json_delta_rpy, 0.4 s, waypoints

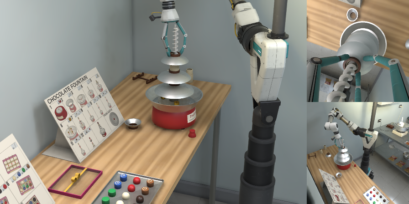R 385 -248 345, -8 21 -97, -63 -76 -11, 47, tips 0 -34 199, 20 12 198, -29 17 200. Base. Camera 684 1887 1078, -9 -91 -42, -100 10 0

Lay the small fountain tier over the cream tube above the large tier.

{"arm": {"position": {"x": -0.9, "y": 0.2, "z": -15.8}, "rotation": {"roll": 0.0, "pitch": 0.1, "yaw": 0.5}, "grip": 0.18, "thumb": {"thumb_x": 0.0, "thumb_y": 8.0, "thumb_z": -1.7}, "index": {"index_x": -0.3, "index_y": -0.3, "index_z": -0.1}, "middle": {"middle_x": 7.4, "middle_y": -10.5, "middle_z": -2.2}}, "base": {"forward": 0.0, "left": -0.1, "turn_left": 0.0}}
